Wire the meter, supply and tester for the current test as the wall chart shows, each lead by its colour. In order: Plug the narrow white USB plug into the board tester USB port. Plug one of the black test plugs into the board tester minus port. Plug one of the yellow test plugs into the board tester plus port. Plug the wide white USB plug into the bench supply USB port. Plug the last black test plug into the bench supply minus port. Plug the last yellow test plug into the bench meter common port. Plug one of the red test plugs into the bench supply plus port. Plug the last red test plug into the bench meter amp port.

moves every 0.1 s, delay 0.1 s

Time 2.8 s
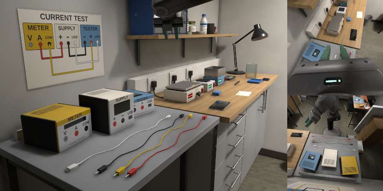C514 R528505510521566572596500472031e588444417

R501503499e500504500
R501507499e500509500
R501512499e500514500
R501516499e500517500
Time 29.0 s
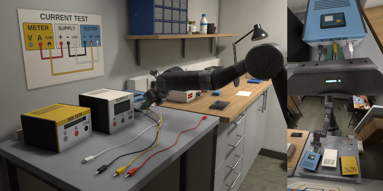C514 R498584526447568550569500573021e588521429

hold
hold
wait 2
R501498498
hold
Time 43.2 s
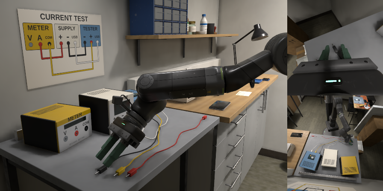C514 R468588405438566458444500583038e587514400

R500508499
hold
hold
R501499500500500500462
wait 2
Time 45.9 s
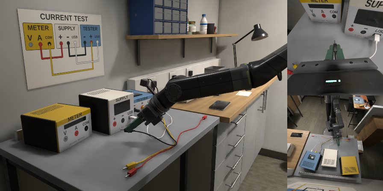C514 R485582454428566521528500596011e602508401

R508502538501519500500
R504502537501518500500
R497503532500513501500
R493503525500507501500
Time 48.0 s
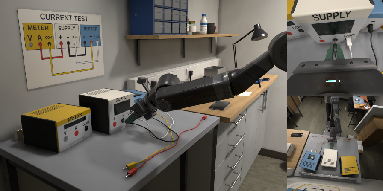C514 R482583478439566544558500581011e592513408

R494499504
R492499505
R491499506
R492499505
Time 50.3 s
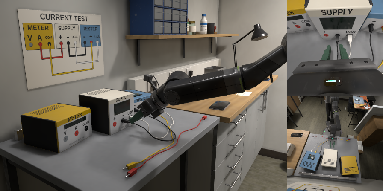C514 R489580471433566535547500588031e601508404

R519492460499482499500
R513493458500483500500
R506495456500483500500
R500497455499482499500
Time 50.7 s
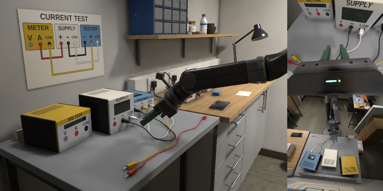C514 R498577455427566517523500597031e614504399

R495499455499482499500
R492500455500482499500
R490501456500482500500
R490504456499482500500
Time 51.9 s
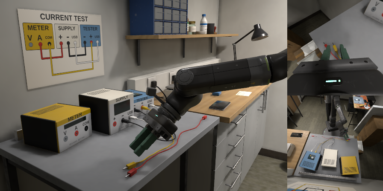C514 R490582411431567474465500594031e612505396

hold
hold
hold
R501500501
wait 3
R494511497
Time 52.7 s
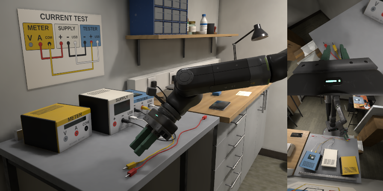C514 R491582411431567474465500594031e612505396

R489523496
R491525496
R496517498
R500508499
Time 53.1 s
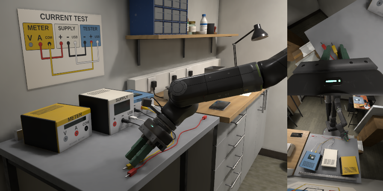C514 R487590410430567474465500594031e606506396

R500506499500500500469
hold
hold
hold
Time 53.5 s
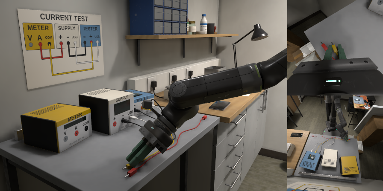C514 R487591410430567474465500594011e605506397

hold
hold
R496493506500502500500
R491484514501505500500
R487479522502511500500
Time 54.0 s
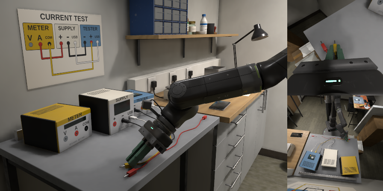C514 R486590411430567475466500594011e605507397

R485480527502515501500
R482485530503517501500
R482490532503517501500
R481493533503518501500
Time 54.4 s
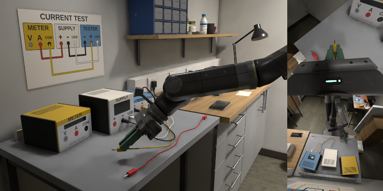C514 R480583422427567491485497599011e603507397

R482496534504518501500
R482499534504517500500
R482500534503517500500
R480501534503518500500
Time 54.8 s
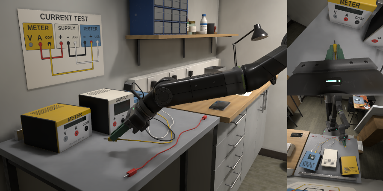C514 R471581436427567513510492599011e595510398

R479502532503518500500
R478502531504518500500
R477502530504516500500
R478502524502511500500
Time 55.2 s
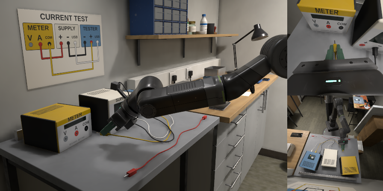C514 R462582450434567534535488593011e583516400

R482502517501505500500
R490500508
R497500502
hold
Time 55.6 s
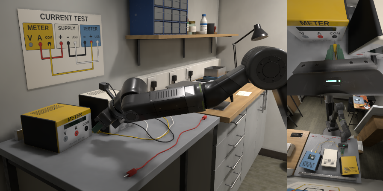C514 R454584458438566542544486589011e574522403

R501499500
R500499500
R495498503
R491497505
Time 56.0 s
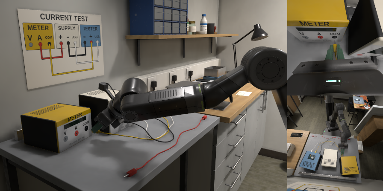C514 R454584458438566542544486589011e574522403

R491498505
R493499504
R493499504
R492500504
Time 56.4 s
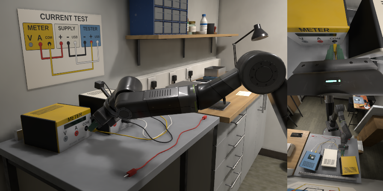C514 R450583460438566542544486589011e571525404

R491500505
R491500505
R489501506500500501500
R490501505
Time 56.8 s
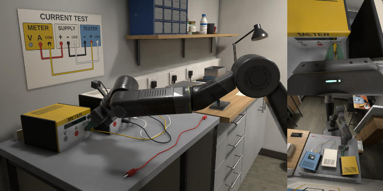C514 R448583461439567541544486589011e568527404

R490501505
hold
hold
hold
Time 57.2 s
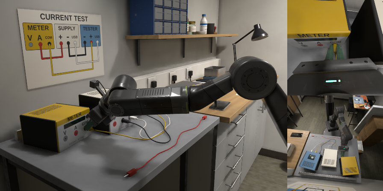C514 R447583462439568541544486588011e566529405

R497501501
R499501499501500502516
R500501499
hold
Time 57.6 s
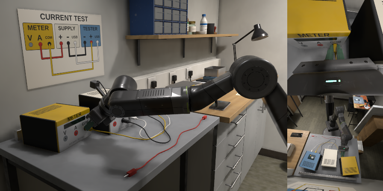C514 R447583462439567542545486588011e567528405

hold
R501499500
hold
hold
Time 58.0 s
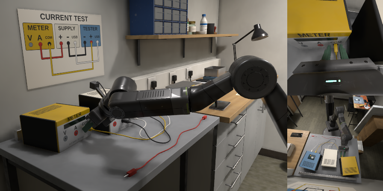C514 R446583462438567542545486588027e567528405

hold
R513494495500502501500
R527489491500505501511
R541484489499509501500
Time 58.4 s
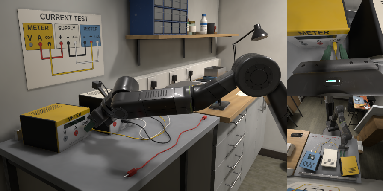C514 R450582461439566543547486587027e569526404

R549486492498513500500
R554486498498515500500
R556488504499516501500
R556490510499517501500
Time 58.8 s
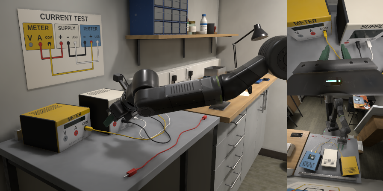C514 R471576458447567553562489577038e584516400

R556492515498517501500
R555494520498516501500
R554495523499516501500
R553497525499517501500
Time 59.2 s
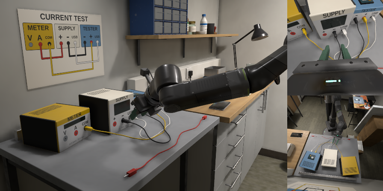C514 R494573465459567562579492561038e599509399

R552498527499517501500
R551498529499516501500
R550499530499516501500
R550500530499516501500
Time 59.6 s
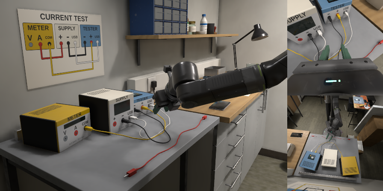C514 R516572477474567569591494540038e609506399

R550501531500516501500
R549502531500516501500
R548503531500516501500
R548505531500517502500
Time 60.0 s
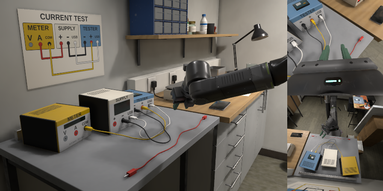C514 R537573491489567573598497518038e615504400

R548508531500517502500
R546511531500516501500
R543514530500515501500
R533515524500511501500
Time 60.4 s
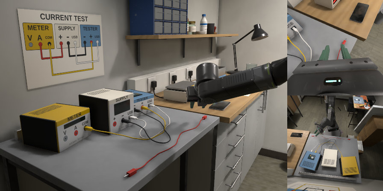C514 R557577504505568573600499494038e617504404

R522513517500507500500
R511507508
R504502502501501500500
hold
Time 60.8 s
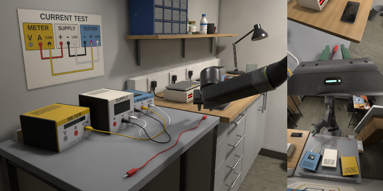C514 R566582511511568573599500485038e616505408

hold
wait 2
R499500499
hold
hold
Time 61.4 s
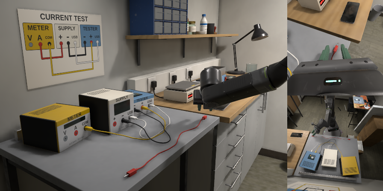C514 R565582511511567573599500485038e616505408

hold
R502511505
R502523510500499500500
R502524509
R502517504
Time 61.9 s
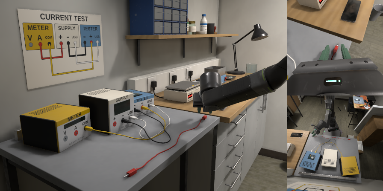C514 R566587513511568573599500485038e613506410

R501509500
hold
hold
R500499499500500500462
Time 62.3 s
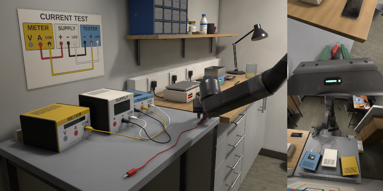C514 R566592514511567573599500485038e612507413

hold
hold
hold
hold
hold
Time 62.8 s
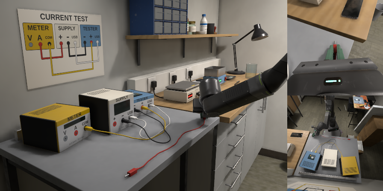C514 R566592514511567573599500485011e612507413

hold
hold
R494489496500498500500
R485478491500495500500
R473472483500489500500
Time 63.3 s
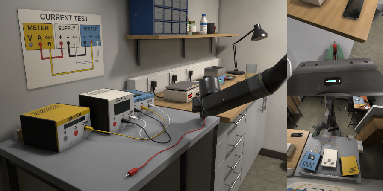C514 R564589513509568573599500488011e612507412

R464474477500485500500
R458479472500483500500
R455485471500483501500
R454490470500483501500
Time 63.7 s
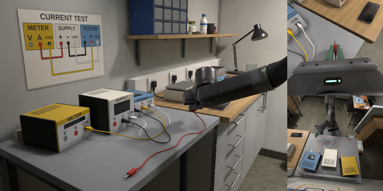C514 R548579503493567574600500509011e615505406

R454494469500482500500
R454496469500482500500
R454498469499482501500
R454501469499482500500
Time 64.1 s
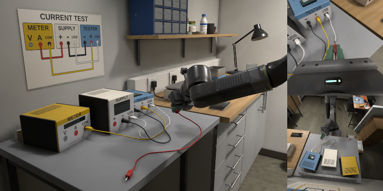C514 R528577490475567569594500535011e614505402

R454502469500482500500
R453502470500483501500
R454502470500483501500
R453503470500482500500
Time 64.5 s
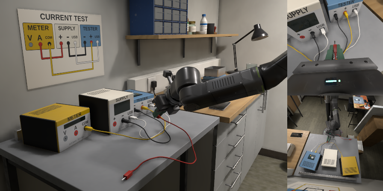C514 R507578477458568560582500557011e608506401

R453503471500482500500
R453507475500482500500
R455510482500484501500
R465510495499489501500
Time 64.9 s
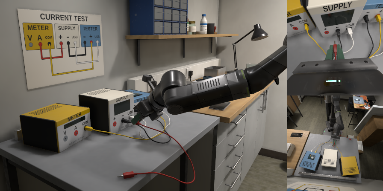C514 R487580466444568548564499577011e599509401

R477508506
R490504508500499500500
hold
hold
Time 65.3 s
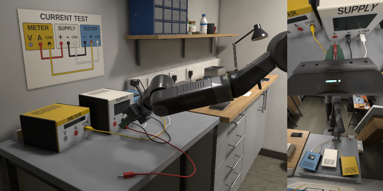C514 R478584467441568543559500581011e591513404

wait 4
R501499500
hold
hold
R498499503
R494499505
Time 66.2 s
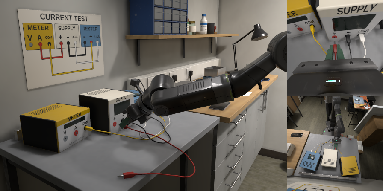C514 R478584467441568543559500581011e591513404

R493500506
R494499505
R495498504
R494498504
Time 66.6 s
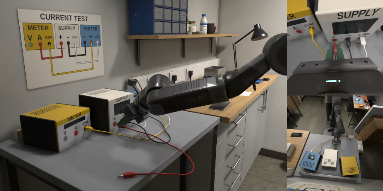C514 R475584469441568543559500581011e588514405

R494500505
R493499506
R492499507
R492499506
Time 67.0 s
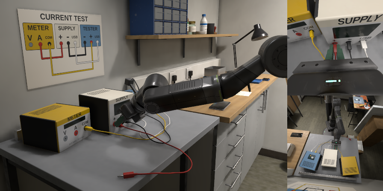C514 R473584471441568543559500581011e585516406

R493499506
hold
hold
R499499502
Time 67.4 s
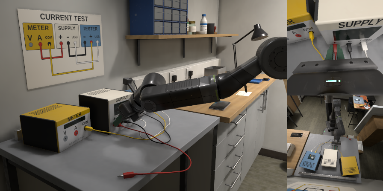C514 R472584472441569543559500581011e584517407

R501499500501500501516
hold
R501499500
hold
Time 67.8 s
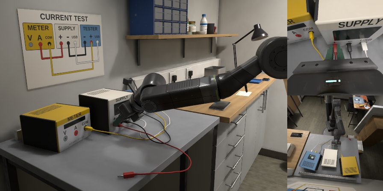C514 R472584472441569543559500581011e584516407

hold
hold
hold
hold
R511495491500499501500
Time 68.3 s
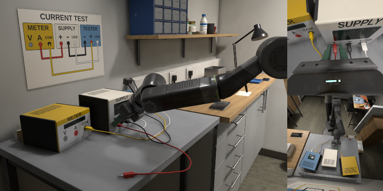C514 R472584472441568543559500581027e584516407

R522489482500497501511
R531483472500495500500
R534483464500493500500
R532483457500492500500
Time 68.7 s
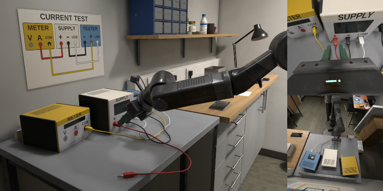C514 R480580465439568541555500583027e594511403

R528485454500492500500
R520489449500492500500
R514491446500492500500
R506495444500491500500
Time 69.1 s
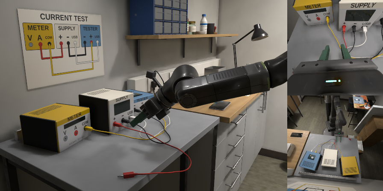C514 R491574446434567534545500589038e611505395

R501498444499491500500
R497502443499492500500
R495507443500492500500
R494513445500491500500
